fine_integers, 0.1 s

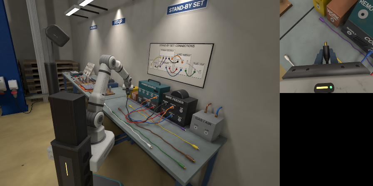R 660 -55 155, 48 8 -87, 18 -98 1, 20. Base. Camera -637 -457 616, 93 19 -31, 23 -97 7
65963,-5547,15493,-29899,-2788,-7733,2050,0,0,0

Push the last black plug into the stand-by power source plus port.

64467,-9107,16472,-30479,-463,-7768,36,-3,-1,4
